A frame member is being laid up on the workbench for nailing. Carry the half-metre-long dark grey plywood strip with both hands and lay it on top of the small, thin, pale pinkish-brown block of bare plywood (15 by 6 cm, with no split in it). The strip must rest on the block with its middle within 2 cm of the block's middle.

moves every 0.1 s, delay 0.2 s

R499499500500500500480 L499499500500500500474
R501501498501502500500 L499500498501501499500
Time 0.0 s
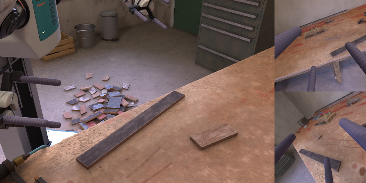C532 R454595373599511499501480402116e423500399 L524584519550515415414506450116e445552657

R503504493503505500500 L499501494502502499500
R506508488506509501500 L500504488504504499500
R510512483509512501500 L502506483506506498500
R513515481510514501500 L502508481507507498500
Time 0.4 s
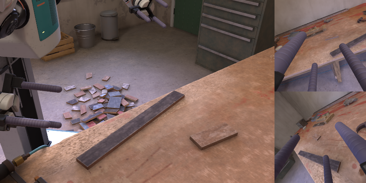C532 R456597370599511492494485401096e428502399 L524585516547518414412509453090e448550655

R514516481511515501500 L501508480507508498500
R514516484510515501500 L501507481507508498500
R516516487509515502500 L501507482507507498500
R515513490508513501500 L500506485506506498500
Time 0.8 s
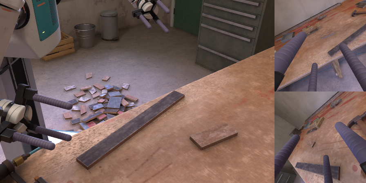C532 R463605361595516474473501404096e446512406 L526589507538526411408516465090e457548648

R511509495506510501500e522510524 L500504490504504499500
R507506497504507501500e507498514 L499502493503503499500
R506504498504506500500e498492507 L498501494503503499500
R506505497504506500500e485483497 L499502494502502499500
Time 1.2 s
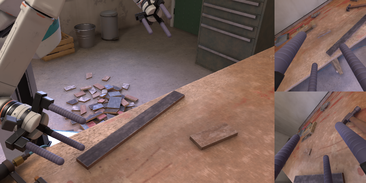C532 R469610358590521462459509409096e456517416 L527592502532531411406520474090e462545643

R507505498503505501500e467472484 L500502493502502499500
R510506499504506501500e454467478 L500503491503503499500
R514508500507509501500e452471480 L500504489505504499500
R518509501508510501500e459479484 L500506487505505498500
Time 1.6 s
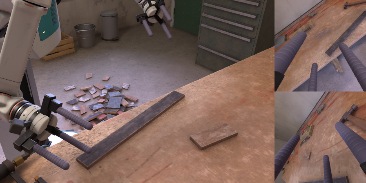C532 R473612357586523455451514414096e443506409 L527593499529535411405522478090e466544640

R521509504508511502500e470486490 L501507485505506498500
R523509507509512502500e477491493 L501509484506507498500
R523508511510513502500e479494492 L501509484507507498500
R521506514510514502500e480497489 L501508484507507498500
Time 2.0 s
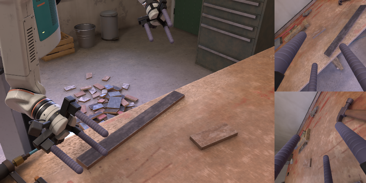C532 R482617359577531444437524426096e428500403 L528597492521542412404526489090e472543633

R519504517510514501500e483501486 L500509483507507498500
R516503519511514501500e485505485 L500510483507507498500
R513502519511514502500e486508484 L501510482507507497500
R509501520511514502500e493510488 L501511482508507497500
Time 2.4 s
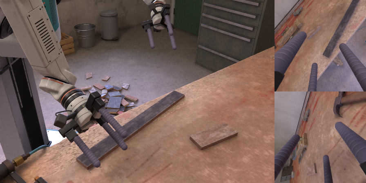C532 R491619366564541435423533445096e421500397 L529601484513551415404529503090e478542624

R506502521511515501500e503506496 L501512483508508498500
R501503521511515501500e508503501 L501512483508508498500
R498503520511515502500e507503501 L501513483507508497500
R495503519510515502500e505503498 L500512483507508497500
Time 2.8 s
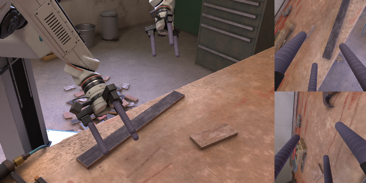C532 R495621375547554430413538470096e420502395 L530607476505560420407531518090e485541612

R493505517511515502500e504506496 L500514484508507497500
R491506515511515501500 L501515484508507497500
R489506514511515501500 L501516484508508498500e510508469
R488508513511515501500 L500516485508508498500e509508468
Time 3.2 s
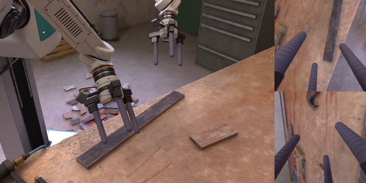C532 R492623382530566431408539497096e421504393 L530614468498569428411532533090e489541599

R488509512510515501500 L500516486508508497500e507507469
R487510512510514502500 L500517486508508497500
R486511511511514502500 L500518487508508497500
R485511509511515501500 L499520489508508497500
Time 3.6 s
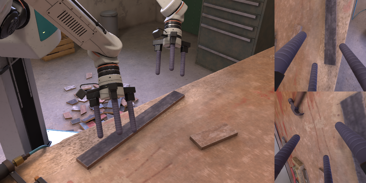C532 R487628387513577438409535524096e420508389 L531622461492578438417530548090e493544585

R485512508511515501500 L498520491508508497500
R486512508510515501500 L498520493508508497500
R486511507509514502500 L498519495507507497500
R488509505508510501500 L498515497505505498500e501512482
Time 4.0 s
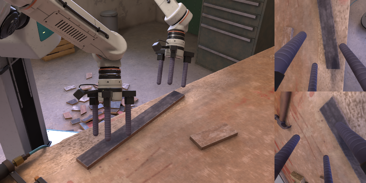C532 R481633391499587450417527549096e417514383 L531631456488585449426526562090e494547572

R492505504506507500500 L498510499504504499500
R495502503
L499500501
hold
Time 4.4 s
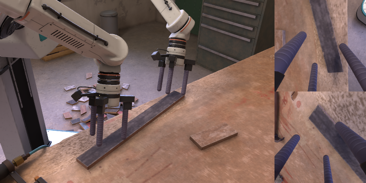C532 R477637392493591459424522561096e415518379 L530636455486588455430523568090e494550567

R500498501
hold
hold
R498498501
L498498502
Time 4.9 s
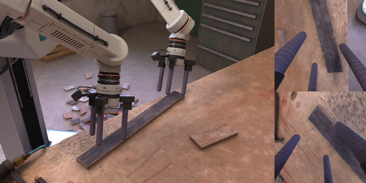C532 R477637392493591459423521561096e415518379 L530636455486588455430523568090e494550566

R499498501
hold
hold
R497508498 L498508499
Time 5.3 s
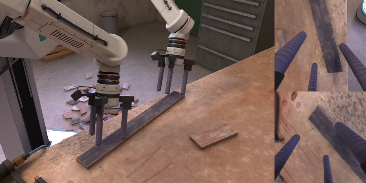C532 R477636392493591459423521561096e414518379 L530636455486588455430523568090e494550567

R494517496 L496518496
R494521495 L495522495
R495519497 L495519496
R497514501500500500500 L497514500
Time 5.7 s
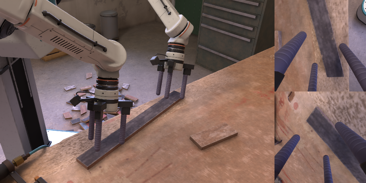C532 R476643391492591458423521561096e416522378 L529643454486588455430523568090e494553564

R498508504500500500488 L499508504500500499489
R499503503 L500503504
R499504502500500500473 L500503503500500500471
R500504500 L501503501
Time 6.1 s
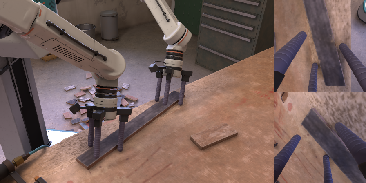C532 R475647391492591458423521561084e418524378 L528647454486588455430523568083e494554564

L500502500
hold
hold
R503493498500497500500 L502492500500498500500e500500501
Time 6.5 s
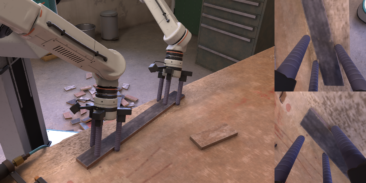C532 R475647391492591459425521562074e418524377 L528647454486588455431523568070e494555564

R509483496500496500500e498489505 L505483500500496500500e499494503
R520476493500493500490 L510475501499493500500
R531475489499490500500 L515474502499490500500
R541479486499487500500 L519478502499488500500
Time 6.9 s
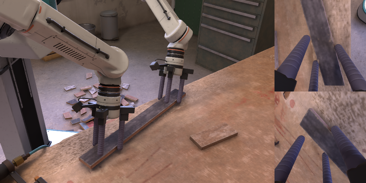C532 R480642389493591459423521560074e417521379 L531642454488588455428523566069e494552565

R547484484500486500500 L522483501500487500500
R549488484500485500500 L523487499500487500500
R550491484500485500500 L523489499500487499500e499498492
R551492485499485500500 L522491499499486499500
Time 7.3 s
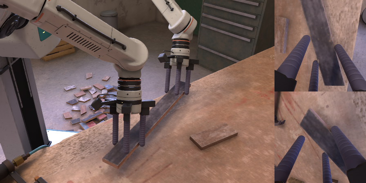C532 R500635381499591458414521547073e424520382 L539636454494588454418523553069e493547564

R551493486499485499500 L522492499499486499500
R551495487500484499500 L522494498500486499500
R551496487500484499500 L521495497500486500500
R552498488499484499500 L521496496499486500500
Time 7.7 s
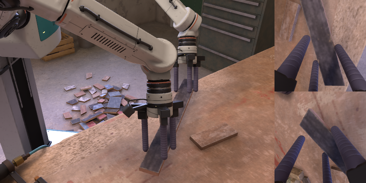C532 R523633375507591459407521531073e435524386 L548634453503588453410523538069e492546560

R552499489499484499500 L521497496499486500500
R552501491499484499500 L521499496500486500500
R552502492499484499500 L521501495500486499500
R547504493499485499500 L519503495499487499500
